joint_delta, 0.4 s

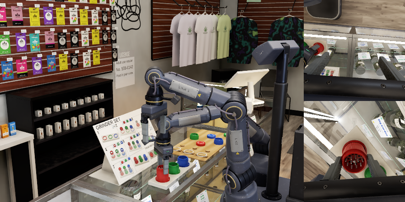R joints -65 69 -29 47 14 84 172, 406 252 74, 0 0 -100, 82 -58 0, 55. L joints -23 0 -46 60 -20 111 -32, 308 472 323, 0 0 -100, 0 100 0, 110. Torso joints 536. Base. Camera -368 1510 748, 54 -81 -23, -83 -55 0

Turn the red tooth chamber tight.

R500501498500501501509513 L500500500499500501500500 B500500500
